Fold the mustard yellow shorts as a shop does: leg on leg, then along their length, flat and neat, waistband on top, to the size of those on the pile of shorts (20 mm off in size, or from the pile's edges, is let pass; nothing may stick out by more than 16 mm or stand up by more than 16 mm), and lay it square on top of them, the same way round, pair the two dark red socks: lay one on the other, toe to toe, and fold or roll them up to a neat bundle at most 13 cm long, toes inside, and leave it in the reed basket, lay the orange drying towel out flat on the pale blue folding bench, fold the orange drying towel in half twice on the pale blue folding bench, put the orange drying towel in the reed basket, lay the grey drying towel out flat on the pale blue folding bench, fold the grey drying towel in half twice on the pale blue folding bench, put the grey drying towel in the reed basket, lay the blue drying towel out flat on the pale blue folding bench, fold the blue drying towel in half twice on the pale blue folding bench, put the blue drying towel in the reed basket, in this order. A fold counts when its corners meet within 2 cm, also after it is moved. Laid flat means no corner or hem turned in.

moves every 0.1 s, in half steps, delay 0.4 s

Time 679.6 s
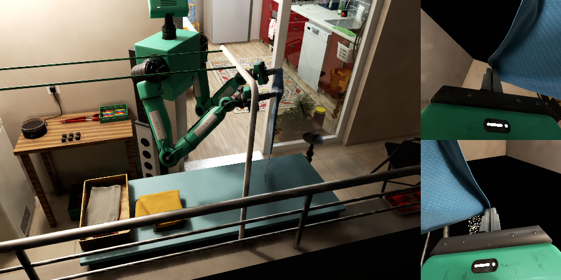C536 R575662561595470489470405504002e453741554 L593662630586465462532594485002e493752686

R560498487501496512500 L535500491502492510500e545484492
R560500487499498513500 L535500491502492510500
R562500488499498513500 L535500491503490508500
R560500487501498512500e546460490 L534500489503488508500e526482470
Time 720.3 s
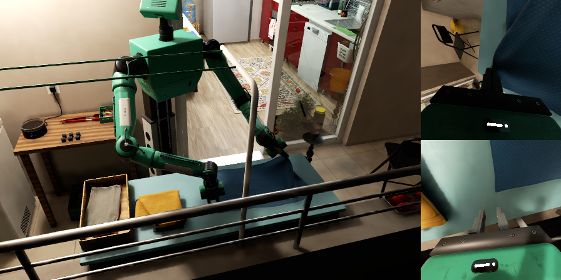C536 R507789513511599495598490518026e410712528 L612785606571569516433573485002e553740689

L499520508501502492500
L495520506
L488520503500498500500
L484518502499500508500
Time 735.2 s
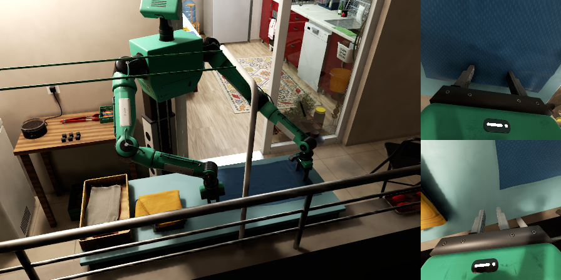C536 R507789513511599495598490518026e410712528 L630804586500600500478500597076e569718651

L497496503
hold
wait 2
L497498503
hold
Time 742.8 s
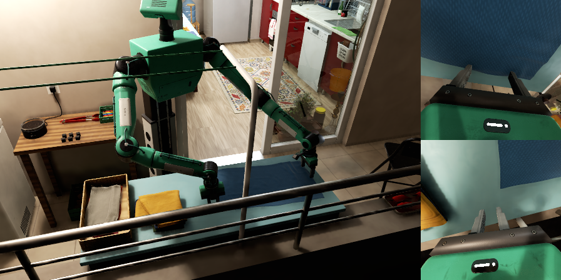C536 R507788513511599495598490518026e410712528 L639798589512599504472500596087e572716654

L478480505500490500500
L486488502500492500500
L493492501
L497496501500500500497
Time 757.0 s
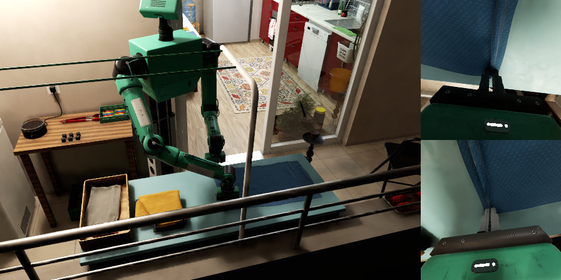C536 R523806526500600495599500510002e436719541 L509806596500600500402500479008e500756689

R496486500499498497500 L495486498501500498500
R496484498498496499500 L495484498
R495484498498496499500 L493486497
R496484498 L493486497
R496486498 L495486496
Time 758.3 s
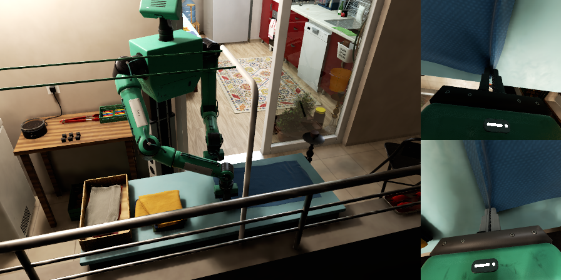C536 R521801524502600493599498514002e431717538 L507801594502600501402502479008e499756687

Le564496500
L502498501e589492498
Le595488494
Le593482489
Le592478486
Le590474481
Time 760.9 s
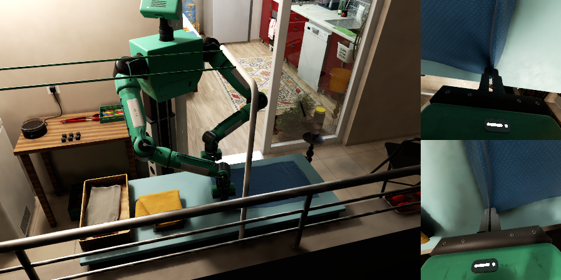C536 R518798522505600493598497518002e425716535 L502798592503600501402503479008e567721652

R469462486495500502500 L465464485499500502500
R469462486495500502500 L465462485
R466464487496500500500 L467462485
R465464489496502500500 L464464486499500502500
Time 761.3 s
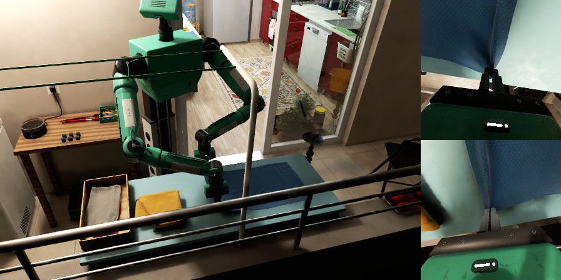C536 R510792517508599490597495523002e415714530 L494792587505600501403505478008e562722645

R464464488495502502500 L463464486498500504500
R464466488494500504500 L462466487500500504500
R462466487495500502500 L464466488500500504500e481492470
R465470489495500502500 L467470490
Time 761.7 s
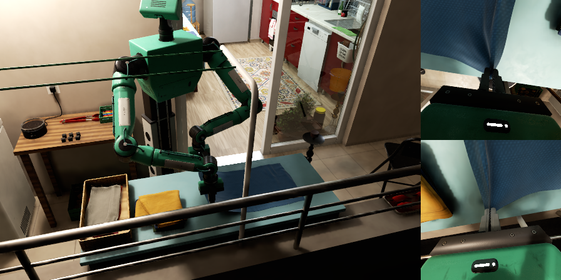C536 R504784513507599486597496523002e408710526 L487784583504600500402504478008e558721639

R476478494495500502500 L476480494499500502500
R487488499 L487488499
hold
hold
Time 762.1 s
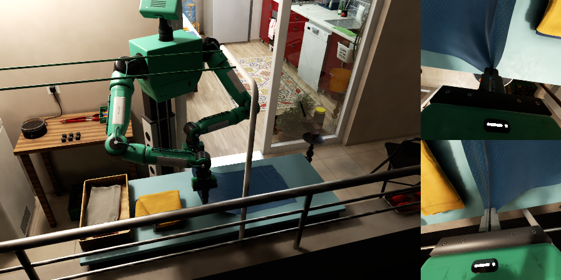C536 R494776510506598482597499522002e398705523 L477776579501600500402501478008e553720631

hold
R499496502
hold
hold
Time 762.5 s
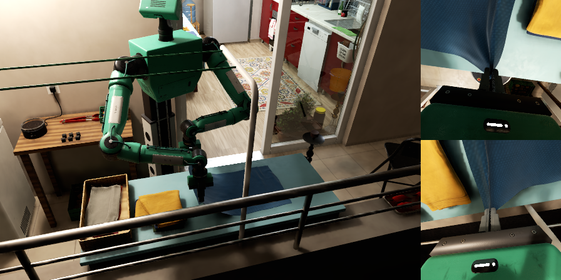C536 R492774509505598480598500522002e397704522 L475773579500600500402500478008e552720630

hold
hold
hold
B500501500
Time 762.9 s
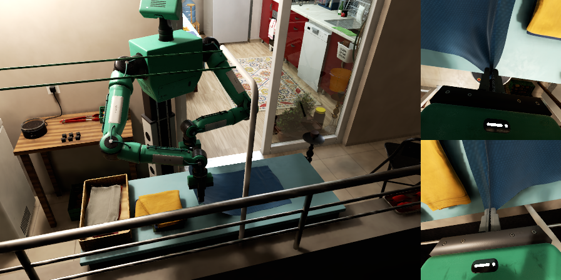C536 R492774509505598480598500522002e396704522 L475774579500600500402500478008e552720630

B503506500
B507515500
B511524500
B516533500
B520542500
B522549500
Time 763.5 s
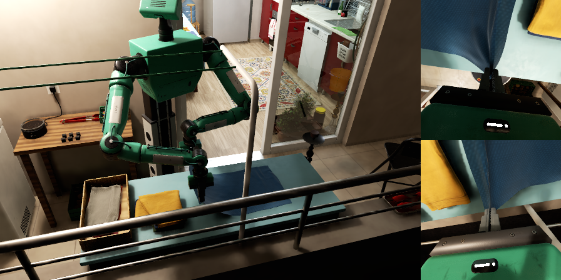C536 R493774509505598480598499522002e398704523 L476773579501600500402501478008e553720631

B524553500
R498496504 B526556500
B528559501
B528560501
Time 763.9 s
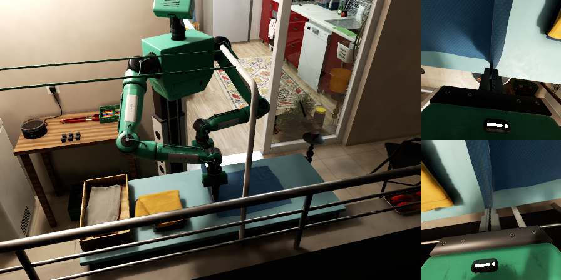C536 R511774513505598480597500522002e413704526 L494774583500600500402500478008e569720634

B527558500
B526555500
L497498503 B523550500
B520544501
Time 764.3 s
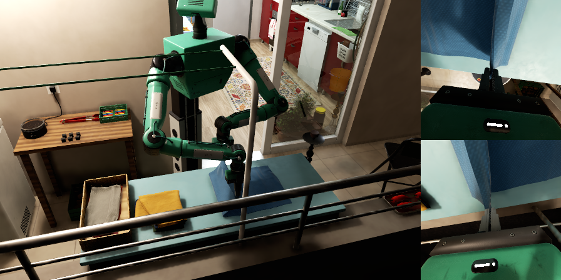C536 R542774519505598480597500522002e447704533 L525774589500600500402500478008e602720641

B517537501
B513528500
B509519500
B504509500
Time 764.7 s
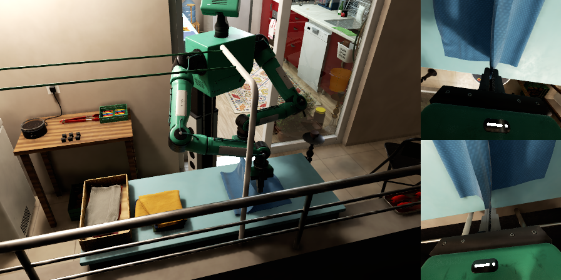C536 R567774525505598480597500522002e471704538 L550774595500600500402500478008e626720646

hold
hold
hold
hold
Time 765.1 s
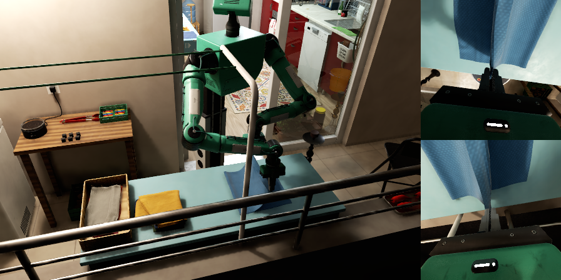C536 R577773527504598480597500522002e480704540 L559774597500600500402500478008e635720648

hold
hold
hold
hold
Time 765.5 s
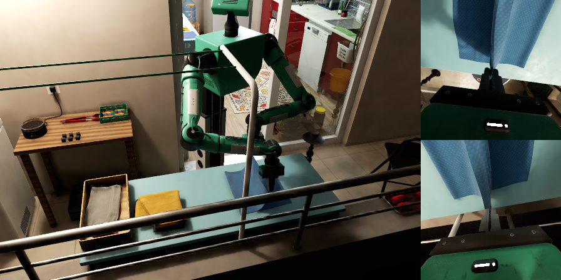C536 R575773527505598480597499522002e480704540 L558774597500600500402500478008e636720648

hold
hold
hold
R501502503 L501502503
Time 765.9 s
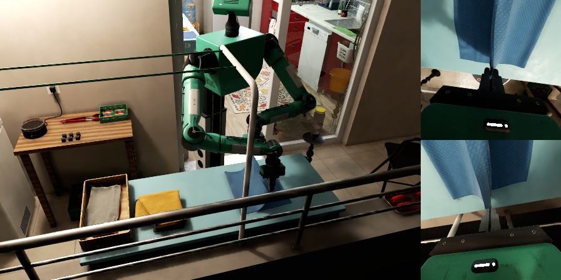C536 R576774527505598480597500522002e481704540 L559774597500600500402500478008e636720648

R501514503e504518500 L501516503e502516501
R500530504e504534500 L501530503e502532501
R501536503e504540500 L501536503e501540498
R500530500e503534499 L499530502e501534498
R499516502e503522499 L499518502e501520498
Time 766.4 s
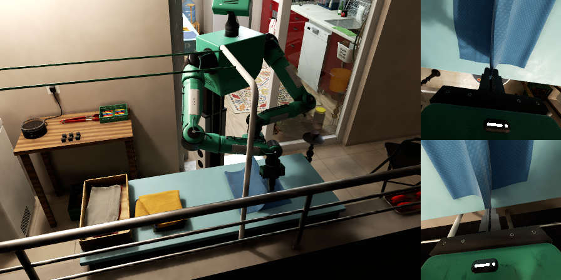C536 R576774527505598480597500522002e481704540 L559774596500600500402500478008e636720648

hold
hold
hold
hold
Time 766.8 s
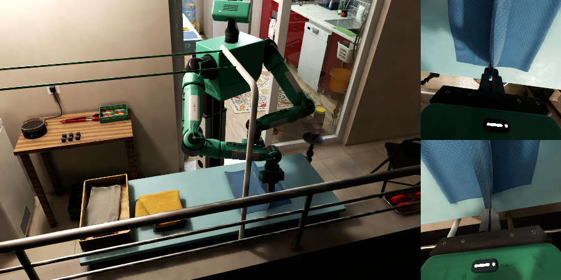C536 R576782527505598480597500522002e481712540 L559782596500600500402500478008e636728648

hold
hold
hold
R503502508499502506500 L503502508498500505500
R509508510498502514500 L506506511496500514500
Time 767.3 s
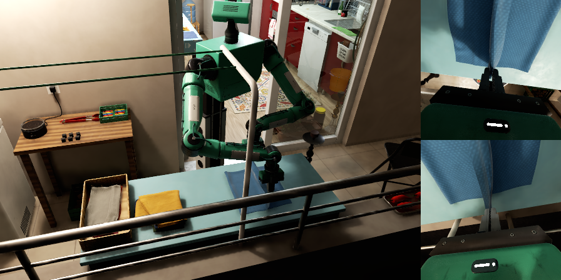C536 R576782527505598480597500522002e481713540 L559782596500600500402500478008e636729648

R518514514497504521500 L513514515496500520500
R523516517498504523500 L517518516495500522500
R525516518499504522500 L519520517495500522500
R524518515499504522500 L517520516496500520500
R525520513501504518500 L518522514496500518500
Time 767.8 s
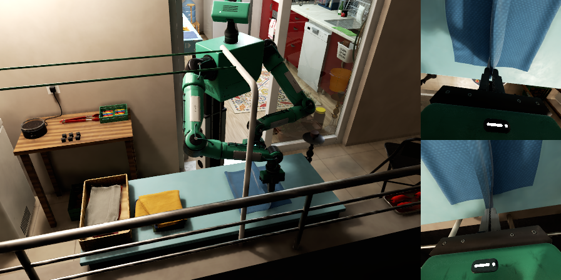C536 R577784528498598480598507521002e488714541 L559783597494600498403493478008e640730654

R527520512502502514500 L520522513495500515500
R527520512504500515500 L523522512496500514500
R527520512504502515500 L523520512497500512500
R528518510503502512500 L526520511498500510500
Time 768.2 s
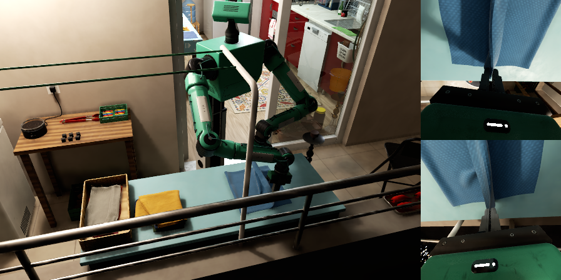C536 R583788531481596480596523518002e503716544 L564788601478597495405477479008e646732666

R526518510502500510500 L524520511498500510500
R520514509501500507500 L516516507499500508500
R510508507500500504500 L508508506
R503502503 L503502503499500502500
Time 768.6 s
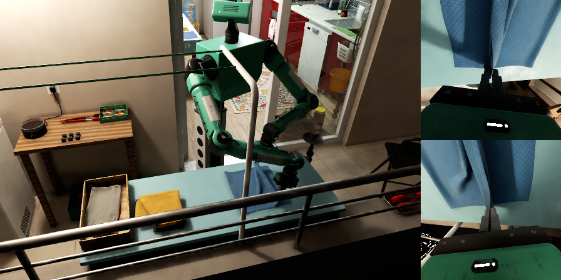C536 R588793533471594484593532518002e513717548 L568792603469595493407468479008e649733674

hold
hold
hold
hold
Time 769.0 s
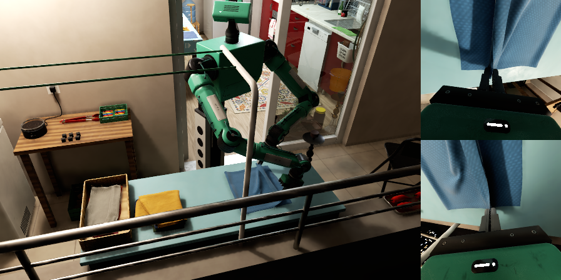C536 R593796535465592485591538518002e523717553 L573796604464593492409463480008e652732679

hold
R498500499
hold
hold
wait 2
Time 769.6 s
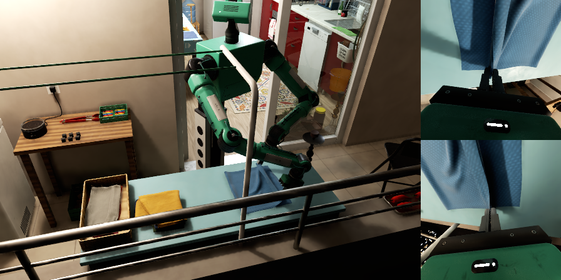C536 R593796535465592485591537518002e523717553 L573796604463593492410462480008e652732680

R503504503501502503500 L503504503
R506510505503502503500 L506510505499500502500
R513514506504500506500 L512518508498500504500
R516516507504500506500 L516520507499500506500
R520518509504500506500 L518522508499500506500
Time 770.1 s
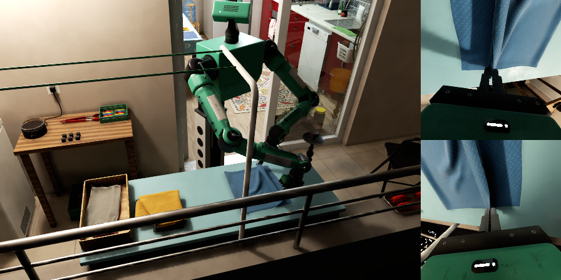C536 R593797535465592485591538518002e523717553 L573796604463593492410462480008e652732680

R519520506504500506500 L516520507498500505500
R513514506502500505500 L511516505498500504500
R505506504501500503500 L505508502499500502500
L501502503
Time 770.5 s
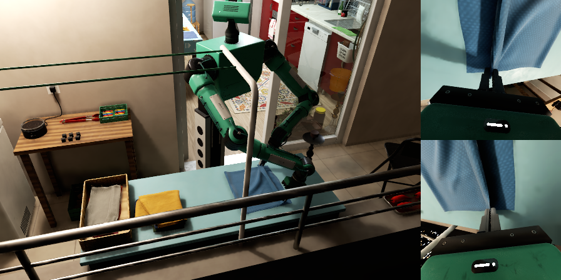C536 R596801536460591489589541519002e530718558 L576800605460591491411459480008e652733683

L499500502
R497498501
hold
R499498502501500498518 L497498501500500500512
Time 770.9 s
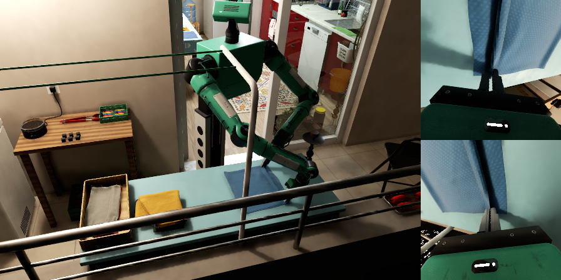C536 R599804537457590491588544519002e539718565 L578803606458590490412456480008e653733686

R499498502502500495500 L497496501502500495500
R497496501501498492500 L496496498504500491500
R496496500501498494500 L496496498
R497498501502500496500 Le501494492
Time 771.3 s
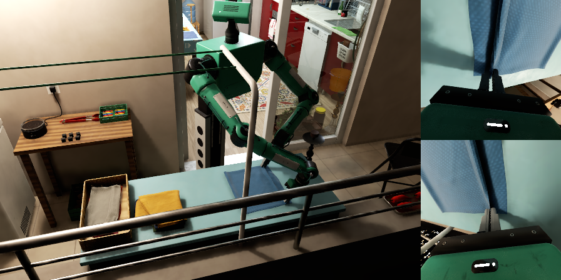C536 R599804537457590491588544519002e539718565 L578804606458590490412457480008e653733686

R497498501
hold
L499500502
hold
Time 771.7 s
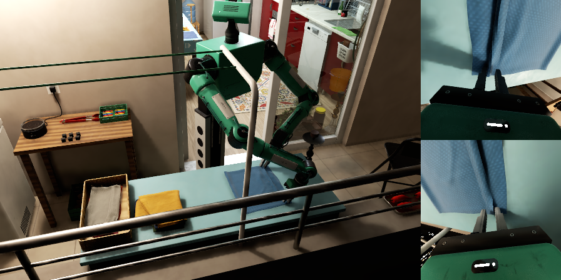C536 R599804537462592491590539521020e535718562 L578803606461592492410460480020e653733684

hold
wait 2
R497498501501500494505 L497498501501500492506
R497498501502500486515 L497498501503500484516
R495500502504500480500 L497498501503500477500
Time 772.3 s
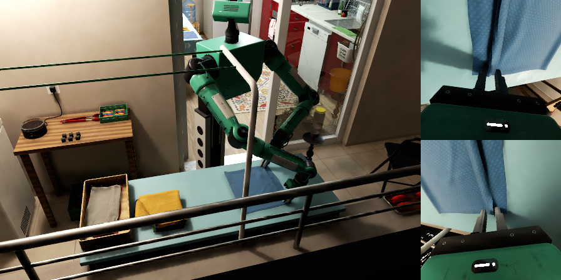C536 R599804537462592492590539521020e535718562 L578803606461592492411460480020e653732684

R495500502507500475503 L498500499505500474500
R497500503506500472500 L498500499506500472500
R497500503506500472500 L497500501506500472500
R498502504508500473500 L500500500506500472500
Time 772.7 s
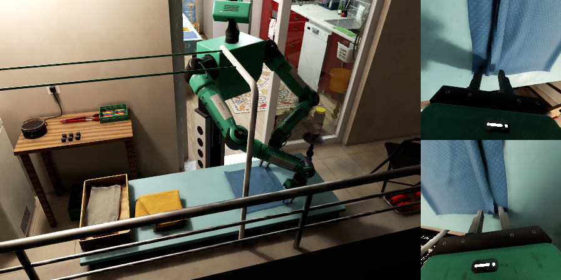C536 R599804537468595493592533521035e531719560 L578803606469595493408468479036e652732682

R499502502508500473500 L500502500506500472503
R501500503506500472500 L500502500506500472500
R503500503506500476500 L503500503506500476500
R509498504505500485500 L509498504505500485500e495494476
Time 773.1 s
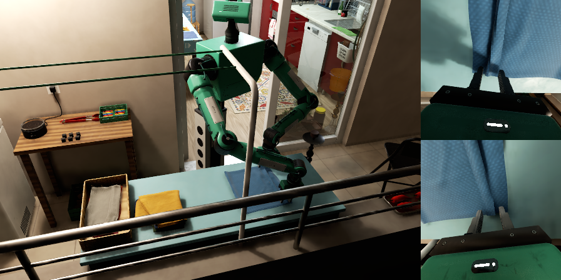C536 R599804537488599497597512522038e518722554 L578803606489599497403489478036e649733674

R515500506501500492497e506498501 L516500507501500492500
R520500509500500496497 L519500506500500496500
R521498507 L518500508
R517498505 L519498506501500498497
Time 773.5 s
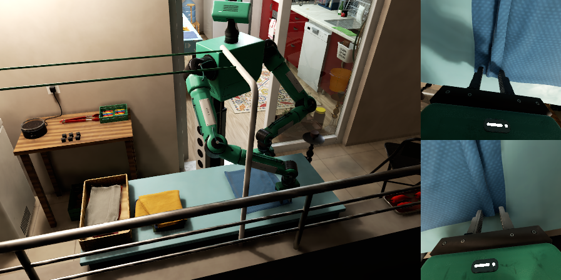C536 R599804537507600502597493522038e507725552 L579804606508600502403508478036e644734666

R516496503 L517498505
R517498505 L515498505
R515498505 L515498505
R511496505 L513498506
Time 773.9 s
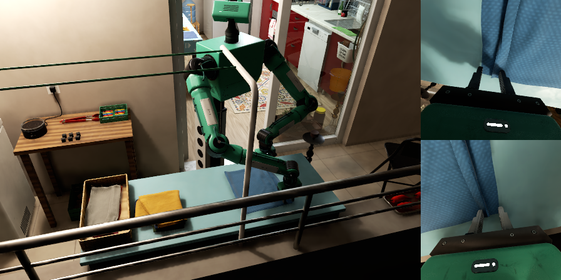C536 R604805538510599502597490522035e508725552 L583804607511599502403511478039e645732666

R507496503 L506498505
L501498503
hold
hold
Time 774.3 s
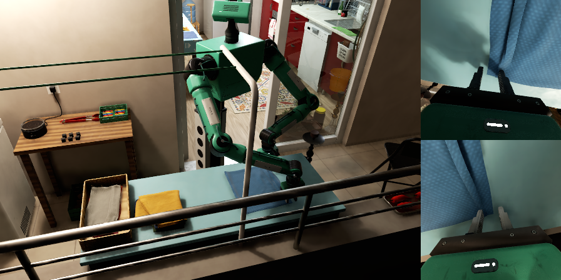C536 R607805539510600502597490522035e513724554 L587804608511599502403511478036e648731667

R497494501501500498500 L498494499
R497488503 L497488501
R491482500 L494482499501502503500
R487480499 L487480499
R483484499 L482484496
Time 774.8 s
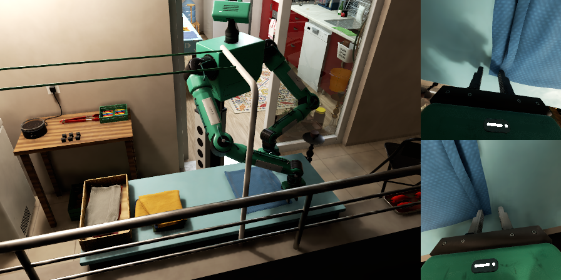C536 R608804539510600502597490522035e514724554 L587804608511599502403511478036e648731668

R481490498 L478490495
R479494497 L476494496
R481496498 L476496496
R486498498 L481498498
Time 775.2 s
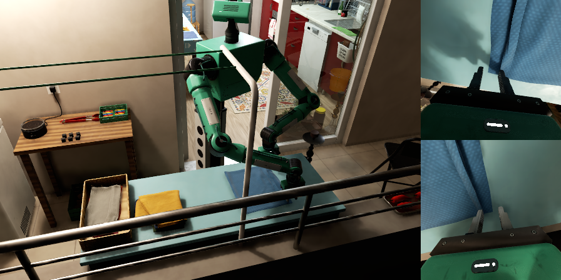C536 R607801538511599502597489522035e511724552 L586801608510599503403510479036e649730667

R493498501 L489500500
R497498501
hold
L499498502
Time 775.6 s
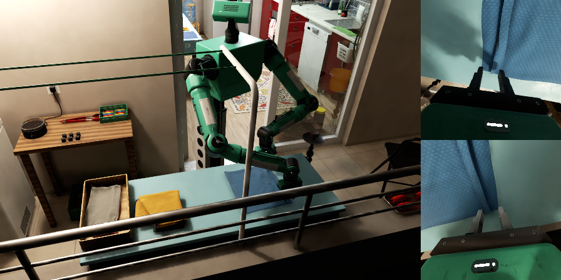C536 R603800538511599502597489522035e506723551 L581799606510599503403510479036e646731665

hold
R497498503500500500493 L497498501500500500493
R491498505 L493498497
R485498509499500502482 L489500491499500502481
R477500512500500504500 L482500486497498503500
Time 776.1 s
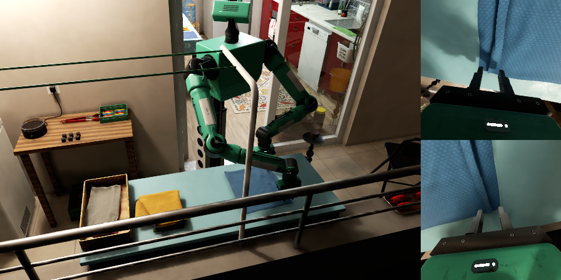C536 R602800537511599502597489522035e506723551 L580800606510599503403510479036e645732664

R474502515 L481504483e488502482
R483510510499500502500 L487512490499500502500
R493518506499500502500 L495520498
R499518502 L499518502
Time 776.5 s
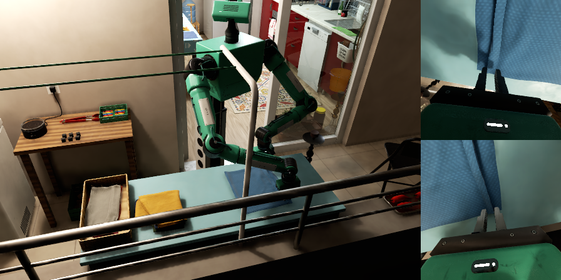C536 R600800538510599502597490522010e504724550 L579800605509600503403510479010e644732663

R501512503500500500503 L499512502500500500503
R501504503500500500503
R499500502500500500495 L499500502500500500494
hold
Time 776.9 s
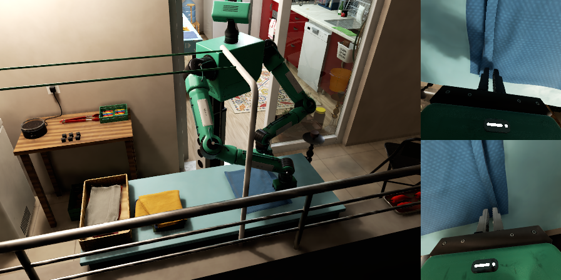C536 R597803540508600502597492522010e502725550 L576802602508600502403508478010e641733661

hold
hold
hold
hold
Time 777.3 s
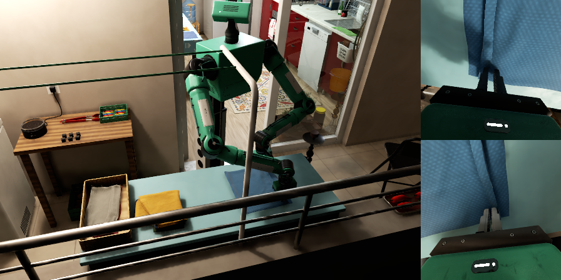C536 R597805540508600502597492522005e503726551 L576804602508600502403508478010e641734661

hold
hold
R501496503
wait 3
R498500504 L499500502
R499502502 L499502502
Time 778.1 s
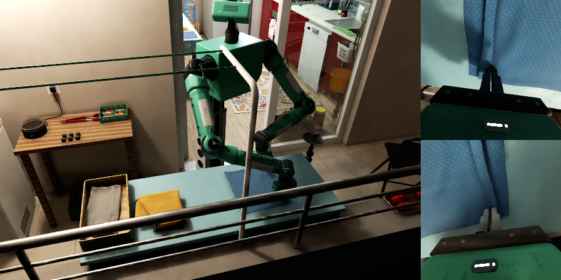C536 R597804540508600502597492522005e503726551 L576804602508600502403508478004e641734661

R499502502 L499502502
R499502502 L499502502
R499502502 L499504502
R499502502
R499502502500500500497 L499502502
L501504503
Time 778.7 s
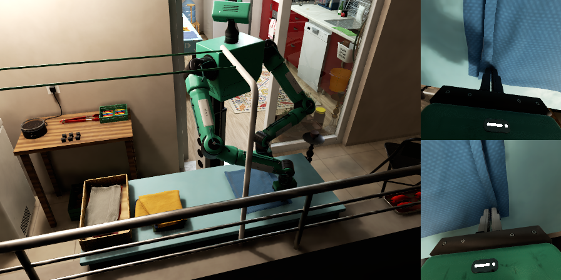C536 R597805540508600502597492522005e503726551 L576805602508600502403508478004e641734661

R499502502
R499502502500500500509
hold
hold
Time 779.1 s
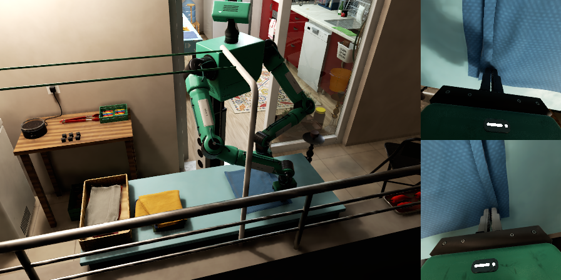C536 R597806540508600502597492522005e503726552 L576805602508600502403508478004e641734661

hold
hold
hold
R499502502499500502506 L501502503499500502507
